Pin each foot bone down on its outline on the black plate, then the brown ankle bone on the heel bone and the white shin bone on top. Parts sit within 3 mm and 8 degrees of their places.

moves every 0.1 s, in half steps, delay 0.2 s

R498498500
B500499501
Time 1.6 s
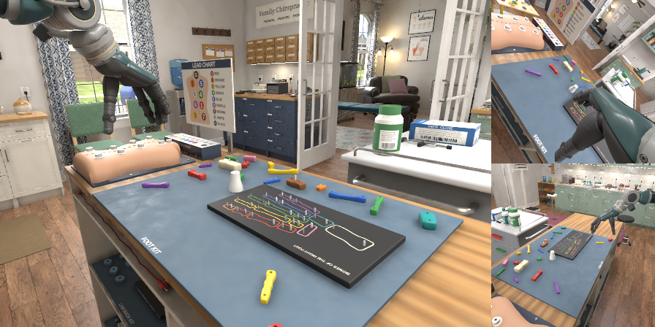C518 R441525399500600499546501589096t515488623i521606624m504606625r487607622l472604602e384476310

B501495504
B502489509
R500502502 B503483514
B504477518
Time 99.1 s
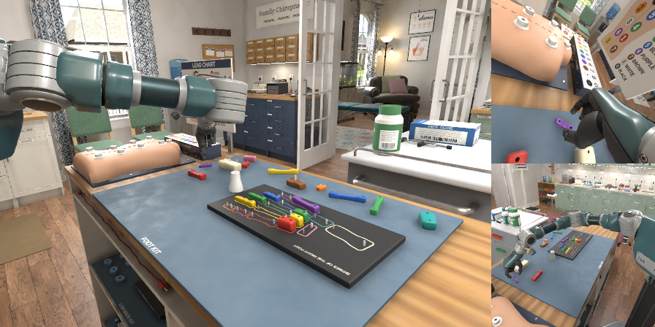C518 R455579522500600500477500597017t515524624i515569626m507543574r490540566l478539559e485518421

R498526498t500504500i500494500
R496514498t500504500i501494500
R496506498t500504500i501493500
Rt500504500i501494500
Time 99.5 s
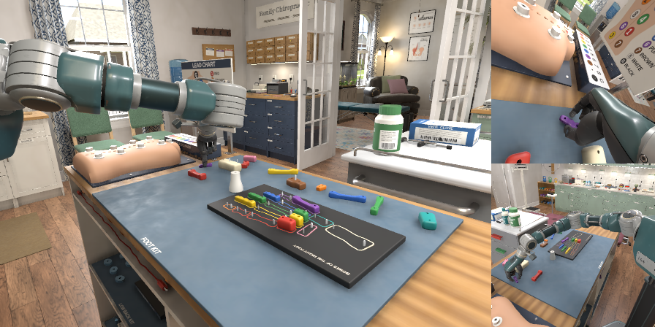C518 R455586522500600500477500597007t515530624i515561626m507543574r490540566l478539559e484520421

Rt500502500i500496499
Rt500507498i501492497m500500498r500500498l501500499
Rt501512496i502488495m500500497r500500497l501500497
Rt501513496i502487495m500500497
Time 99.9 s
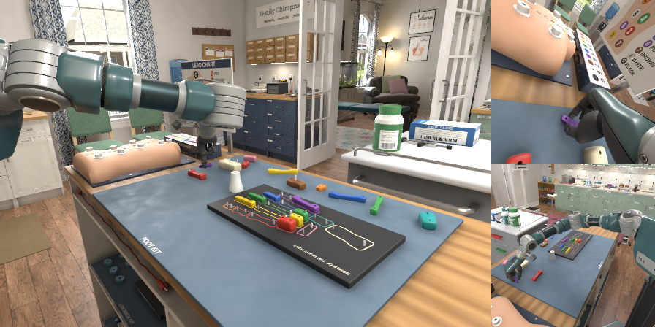C518 R455587523500600501478499597004t515532625i516558627m507543574r490540566l478539559e484520421

Rt502514496i503485495m500500497r500500497
Rt501513496m500500497r500500497l500500498
R498498496m500500497l500500498
R498486496m500500497r500500497l500500498
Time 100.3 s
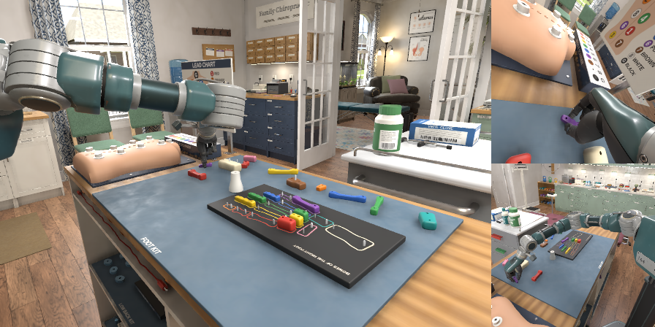C518 R455587523500600501478499597002t515533624i516557626m507543571r490540563l479540556e484521421

R502470492498502500500m500500497l500501498
R517448479500510500500t502513496i501485494m500500497r500501497l500501498
R535436461500518500500
R556444440500530500500m500500497r500501498l500501498
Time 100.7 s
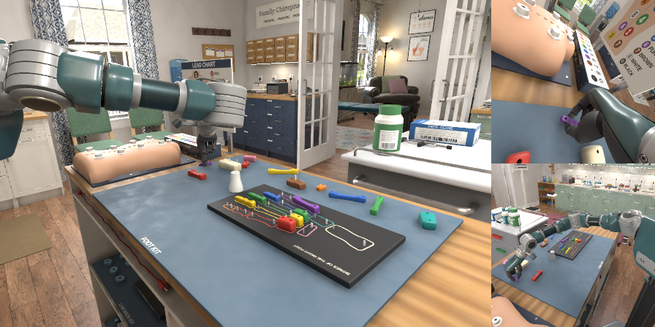C518 R456584522500600500478500598002t515533624i517557626m507544567r490540560l479540554e484519420

R573462423500538500500
R579482413500542500500
R581496411498542500500m500501499r499501499
R579500411498540500500
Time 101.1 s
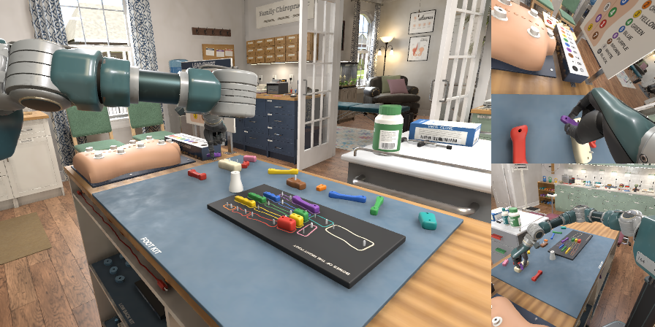C518 R465574513500600500495500600002t515533624i516557626m507544564r490541557l478541552e491512406

R577500411500540500500
R575500409500540500500
R574500407498540500500
R572500405500538500500e495456430
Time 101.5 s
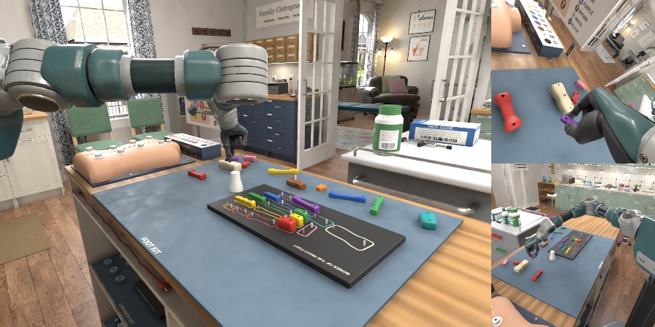C518 R485572491500600500529500596003t515533624i516557626m507545563r490542556l478541551e495502388

R572500403500538500500e491460430
R570500403500538500500e488464436
R568500402498538500500
R566500400498536500500
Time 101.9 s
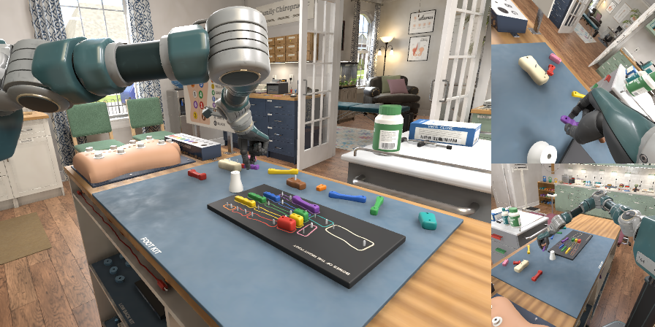C518 R501572470500600500556500583003t515533624i516556626m507545563r490542556l478541551e493492372

R562502400498536500500
R553510412500532500500
R541520429500526500500
R524524457500516498500
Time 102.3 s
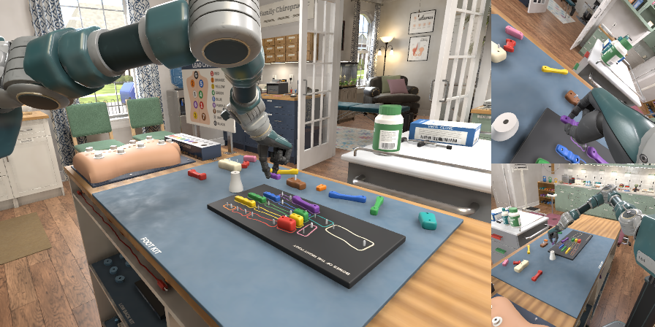C518 R514572451500600500574500567003t515533624i516556626m507545563r490542556l478541551e489484359

R511522480
R502514494498502500500
hold
hold
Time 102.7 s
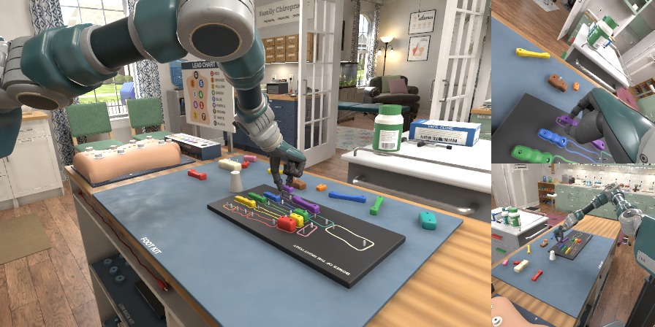C518 R522577438500600500584499554003t515533624i516556626m507545563r490542556l478541551e488483355

hold
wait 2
R498500502
hold
hold
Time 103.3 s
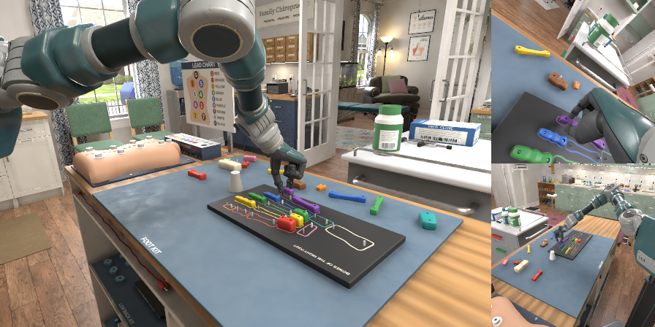C518 R522578438500600500584500554003t515533624i516556626m507545563r490542556l478541551e488483356

Rt503514496i502486495r500501499
R498498500
hold
hold
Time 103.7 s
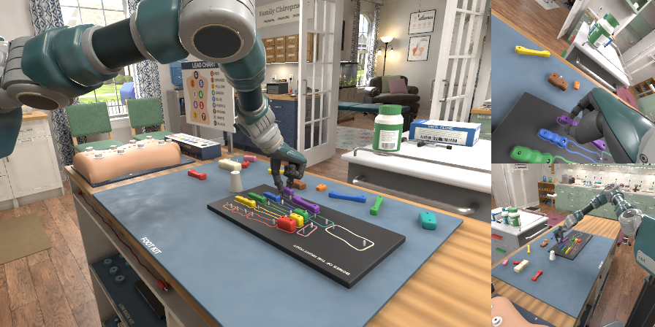C518 R522578438500600500584500554003t515533624i516556626m507545563r490542556l478541551e488483356

hold
hold
R498500500
R500500500502498500500
R500502500
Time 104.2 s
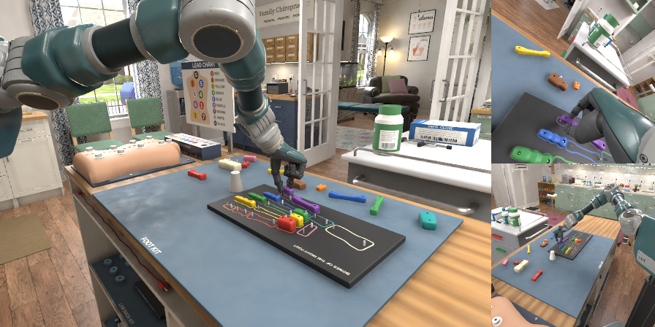C518 R522578438500600500584500554003t516533624i516557626m507545563r490543556l478541551e488483356

hold
R498502500
R498506500
R498508500
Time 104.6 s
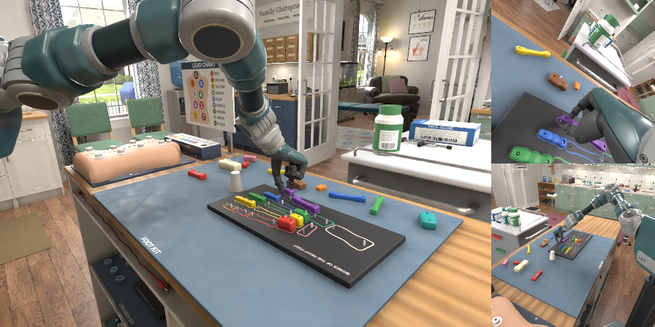C518 R523578438500600500584500555003t516533624i516557626m507545563r490543556l478541551e488483356

R496508500
R496508500
R498510500
R498508500
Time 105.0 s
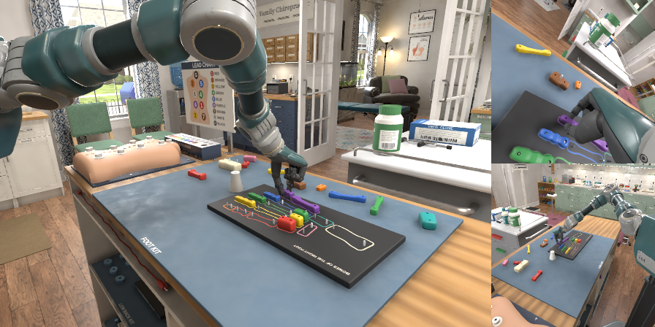C518 R523580438500600500584500555003t516533624i516557626m507545563r490543556l478541551e488483356

R498502500
hold
hold
R498500500t500507498i501493498
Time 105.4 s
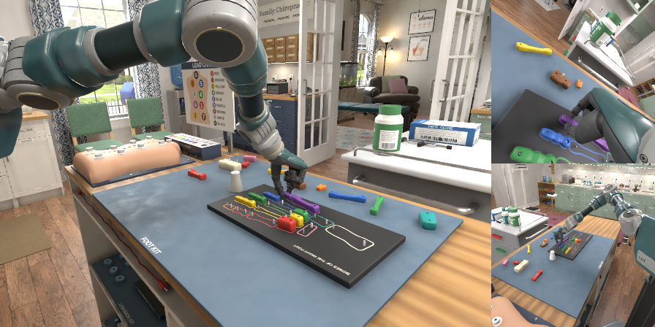C518 R522582438500600500584500555003t516533624i516557626m507545563r490543556l478541551e489484357

Rt500501500i500499500
Rt500499500i500501500
R498496500t501498500i500501500
R498484502500498500500t501498500i500502500
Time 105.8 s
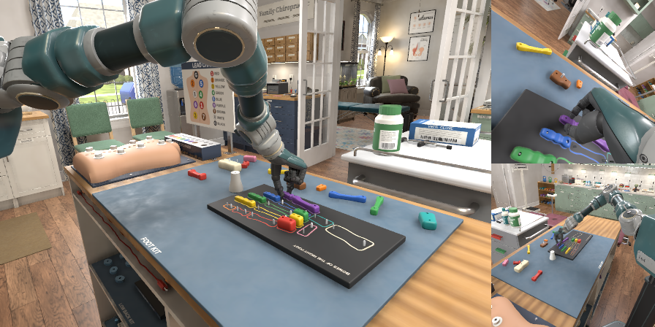C518 R522582438500600500584500555004t515532625i516558626m507545563r490543556l478541551e489484357

R500470508502496500500t500498500i499503500
R503462530502488502500t500493499i499509499m500500503r500499504l500499502
R508462558504480504500t499496500m500500505l501498505
R511476580506472506500t499498500m500497506r500497504l500499504
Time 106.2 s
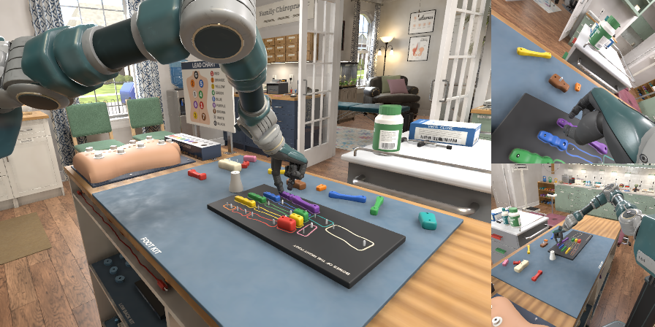C518 R523577440500600501582500557008t516529625i515560626m507545563r490543556l478541551e488483356

R511490590508468506500i500502500m500499506r500499505e518530551
R509498586508468506500t500501500m499501504r500499505l500500502
R505496576506470504500t500501500m499501504
R504496566506472504500
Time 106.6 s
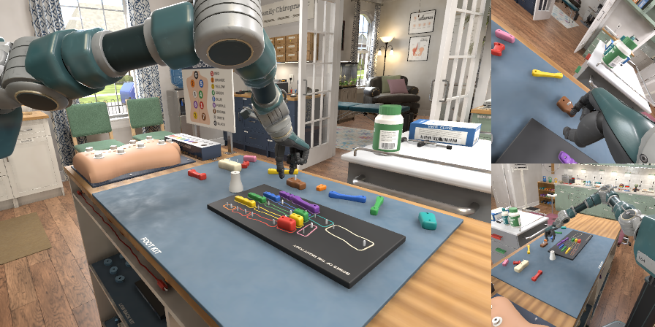C518 R526574457494600505569501573014t515526625i515567625m507543570r490540562l478540556e491485364

R502498562506474506500m500500502r500500502l500500502
R502498560504474506500
R500498558504474504500m500500501r500500501
R498498558504472506500l501500501
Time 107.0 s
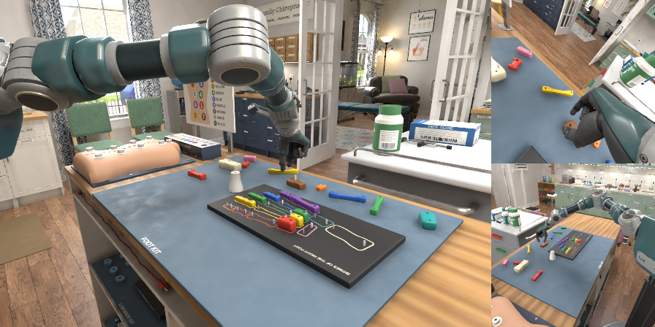C518 R527574472488599506553501585014t515526625i515568625m506544573r490540566l478540558e494493374

R498496558504470506500
R498496560504468508500
R500498560504468508500l500499501
R498504552504470506500
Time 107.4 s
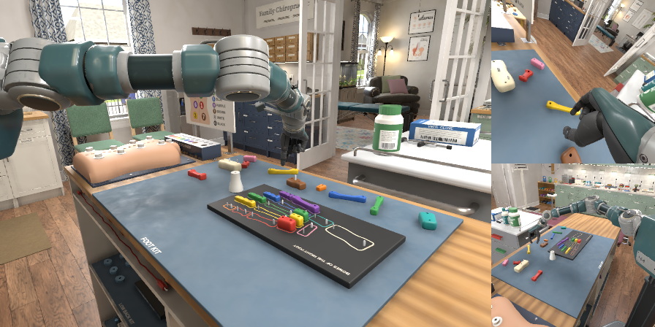C518 R528574483483598505536501593014t515527625i515568625m506543574r490540566l479540559e495501386

R497514538504476504500
R497518520502486504500
R498518506500494502500
R498510498
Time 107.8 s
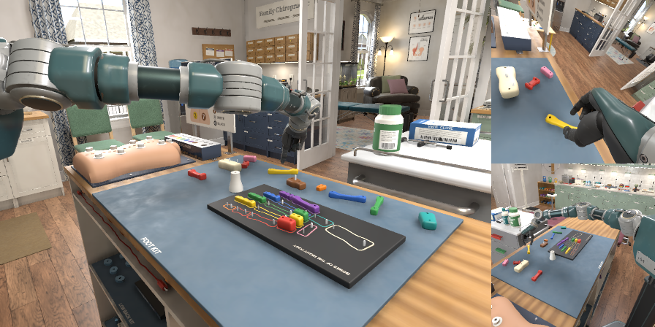C518 R528576495476597503514501599014t515527625i515568625m506543574r490540566l478539560e492510403

hold
R496498498
hold
hold
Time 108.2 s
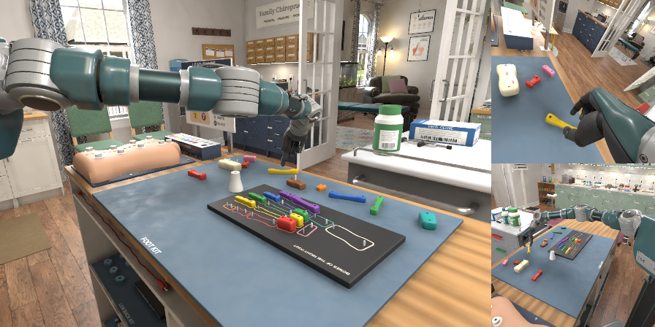C518 R528579496475597502513501599014t515527625i515568625m506543574r490540566l478539560e491512406

hold
R496496496
R496496494
hold
hold
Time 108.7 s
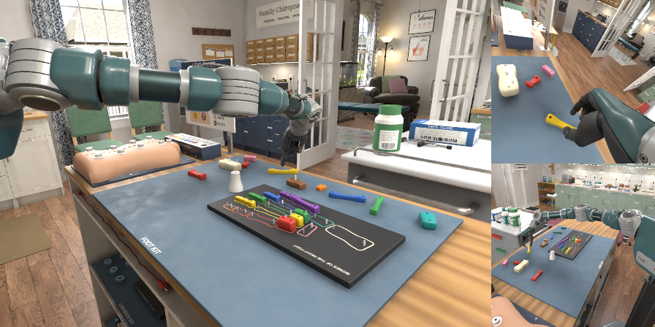C518 R528578496475597502513501599014t515527625i515568625m506543574r490540566l478539560e491512406

hold
Rt500498500i500502500
hold
Rt500498500
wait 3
R496510498t500506500i500495500
R498524498
R498532498t500506500i500495500
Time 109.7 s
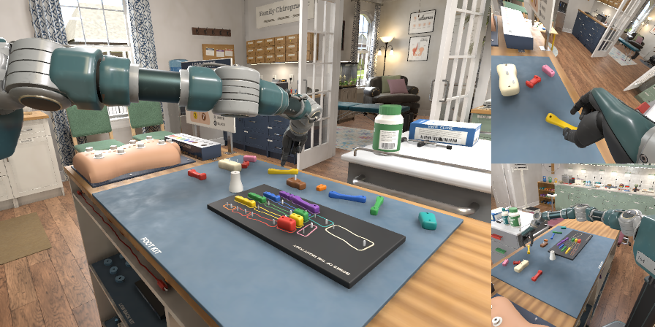C518 R528578495475597502513501599017t515524625i515569626m506543574r490540566l478539560e491512406

R498532496502500500500t500505500i500494500
R496524496t500505500i500495500
R496514498t500505500i501494500
Rt500500499i501494500
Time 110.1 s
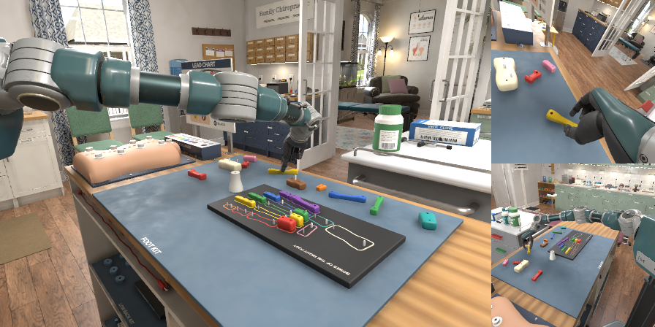C518 R528585495475597502513501599007t515531625i515564626m506543574r490540566l478539560e490515408

Rt500499500i501494500
Rt500505498i500495498l501500499
Rt501512497i501492496m500500497r500500497l501501498
Rt501517495i502489495l501500497
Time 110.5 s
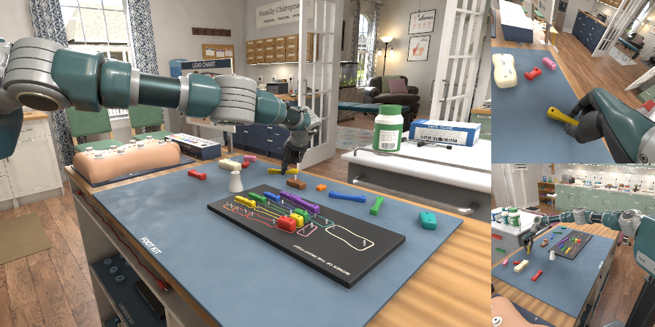C518 R528587496475597503513501599003t515533624i516558626m506543574r490540566l478539560e489516409

Rt501514496i502491497m500500497r500500497l501500497
Rt500508498i501494498m500500497r500500497l501500497
Rt500506498i500494498m500500497r500500497
Ri500494498m500500497r500500497l500500498
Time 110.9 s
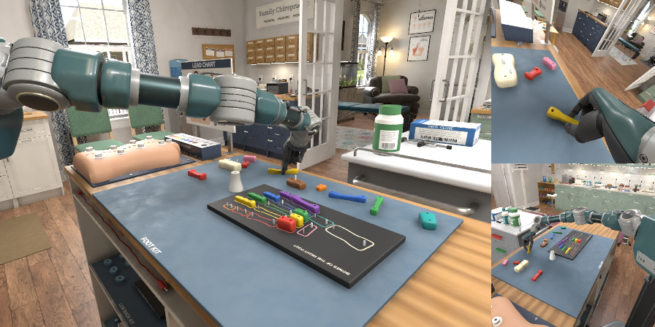C518 R528587495475597503513501599001t516535624i516558625m506544572r490540564l479539557e489516409

Rm500500497r500501498l500501498
hold
Rl500501499
Rr500501499
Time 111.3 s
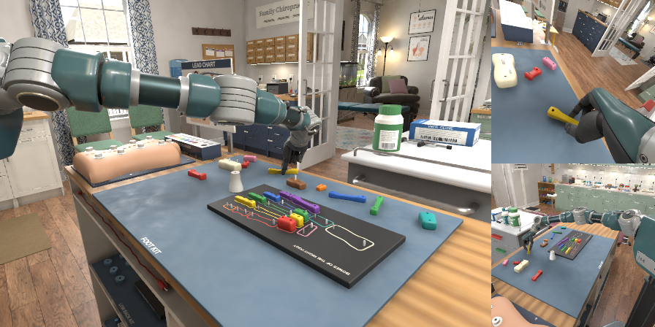C518 R528587495475597502513501599002t515534624i516558625m506544567r490540560l479540554e489516409

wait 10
R492484494500498498500
R486468491500494498500
R473446479500480500500
R453434466500466502500
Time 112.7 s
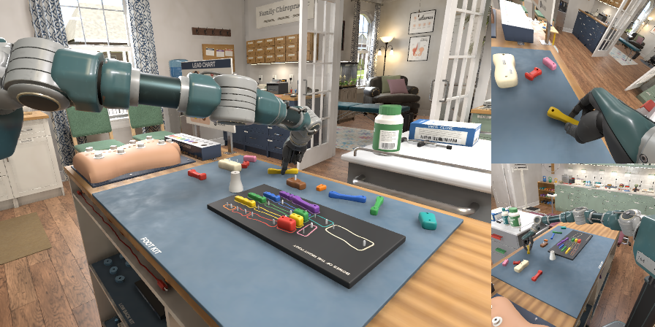C518 R528587495475597502513501599002t515534624i516559625m506544567r490541559l479540553e490516408

R440432450502452500500
R432440437502442500500t501508498i501492498m500501499r499501499
R435462429500438502500t501510497i502491497m500501498r499501498l500501499
R437484428500438502500t501511497i502490496m500500497l500501498
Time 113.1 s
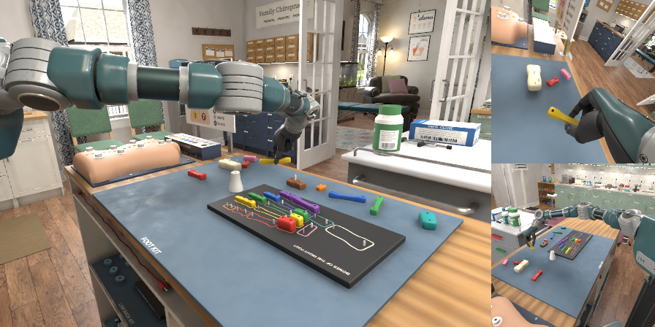C518 R519574489475597497489501599002t515534624i516559625m506544567r490541559l479540553e493509399

R443496424500438502500t501512497i502488496m500500497r500501498
R451498418500438502500t501513496
R457500414500438502500
R463500413498438500500i502487495
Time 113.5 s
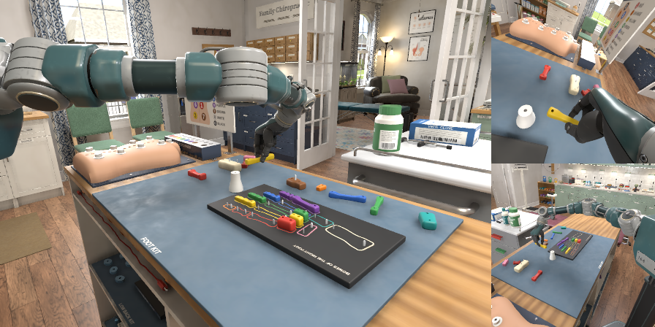C518 R506569474479597486446500584001t515535624i516558625m506544564r490542557l478541552e494504391

R471500411498438500500
R479500411500438502500
R489500412500438502500
R495500414498438500500e501494482
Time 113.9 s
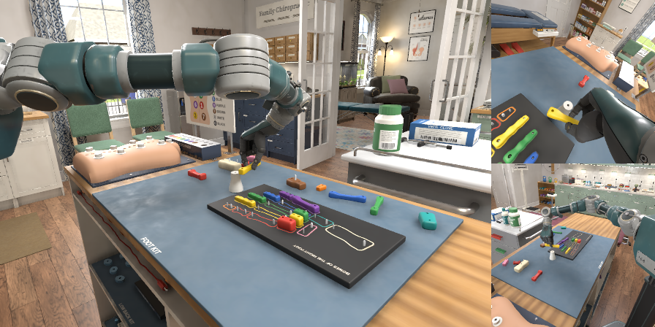C518 R499569455488597478414501552001t515535624i516558625m506545563r490543556l478541551e495500385

R501500416498438500500e503498482
R509500420498438502500
R517500425500438500500
R521502427498438500500
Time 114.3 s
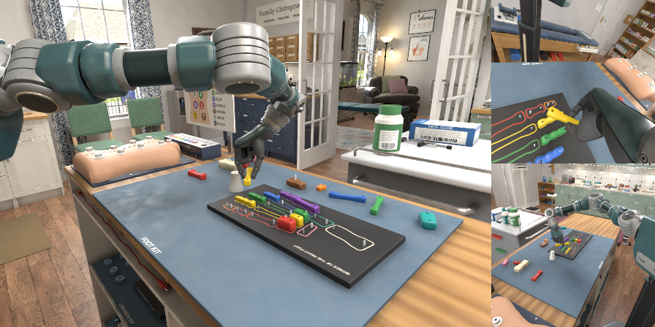C518 R498569437499597474400501508001t515535624i516558625m506545563r490543556l478541551e495497380

R527500433498438500500
R530504439498440500500
R532520449500444498500
R527536461500452498500
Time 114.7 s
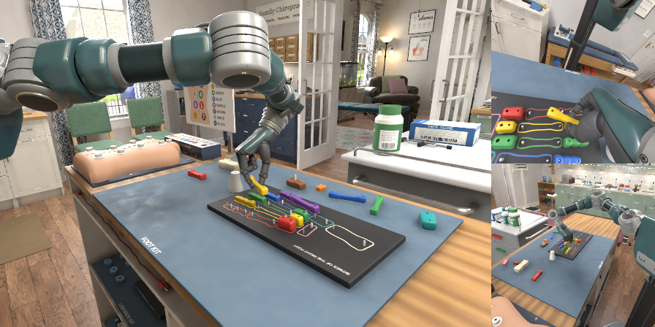C518 R503569421510597476407500462001t515535624i516558625m506545563r490543556l478541551e494494375

R519540477498470500500
R508534490498484500500
R502518496t502510497i501489496
Rt502506498i501493498
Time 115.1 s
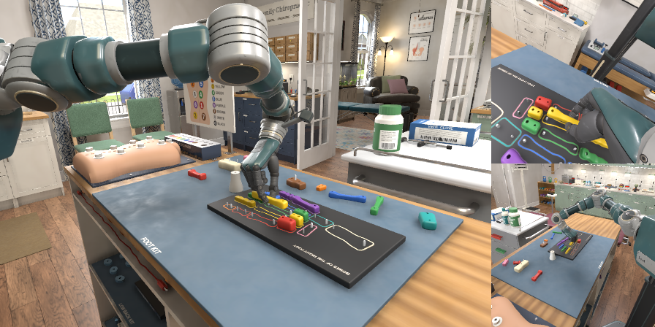C518 R510576413517596480425500433001t515535624i516558625m506545563r490543556l478541551e494493375

Rt502505499i501494499m500500501
Rm500500502r500500501l500500501
Ri501494498
R498500500m500500502r500499502l501499502
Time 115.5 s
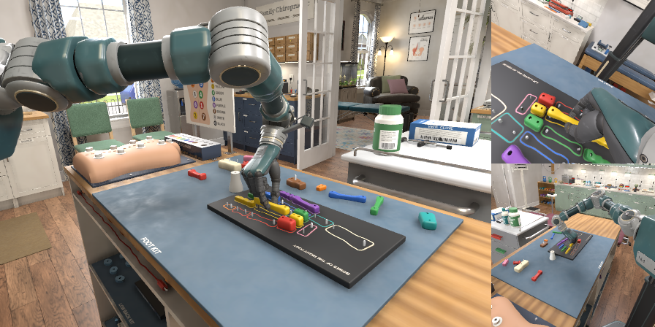C518 R510578413518596480427500431002t516535624i516559626m506545563r490543556l478541551e494493375

hold
hold
hold
hold
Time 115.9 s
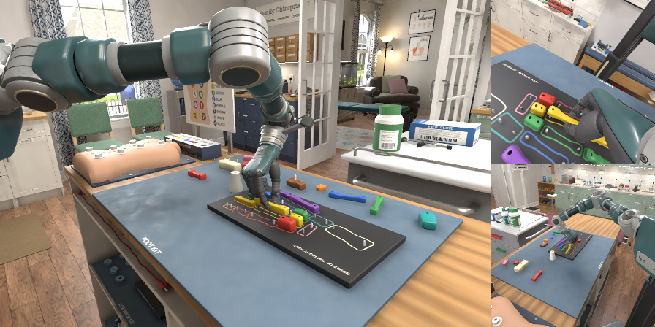C518 R510578413518596480427500431002t516534625i516559625m506545565r490542559l479541553e494493375

hold
hold
Rt500506498
R498500500
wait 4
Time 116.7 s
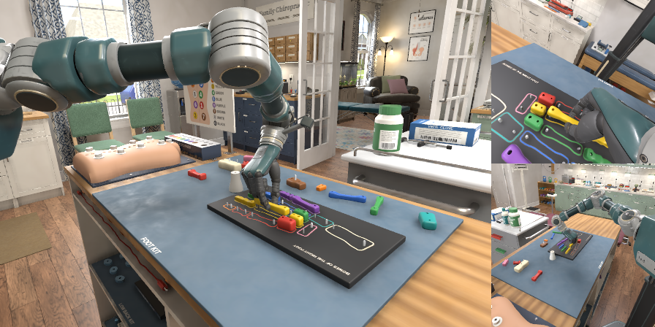C518 R510579413518596480427500431002t516534624i516559625m506545565r490542559l479541553e494493376

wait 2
R498498498500498500500
R500498498502496500500
R500500498502496502500
hold
R496502500
R496506500
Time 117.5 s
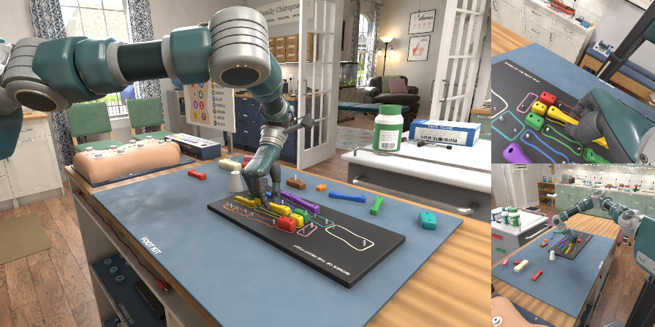C518 R511579413518597481429500430002t516534624i516559625m506545565r490542559l479541553e494493375

R498508500
R498508498
R498508498
R498508500
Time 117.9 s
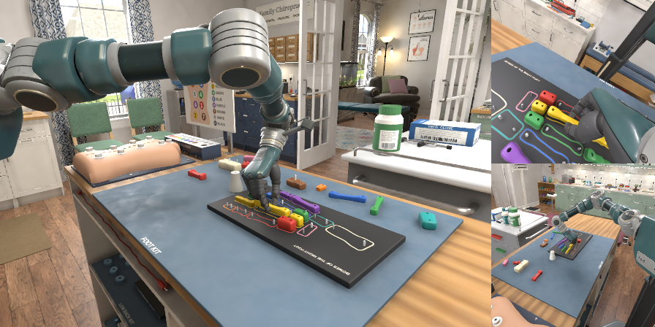C518 R511580413518597481429499430002t516534624i516559625m506545565r490542559l479541553e494494376

R498506500
hold
hold
hold
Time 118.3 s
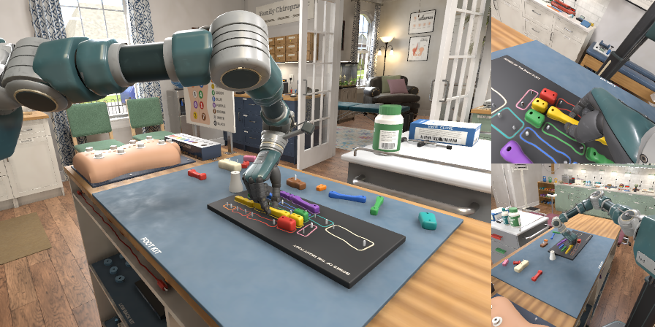C518 R511582413518597481429499430002t516534624i516559625m506545565r490542559l479541553e494494377

Rt499503499i500497499
R498500498t499500500i500499500
Rt500499500i500501500
R498496500t501498500i500502500
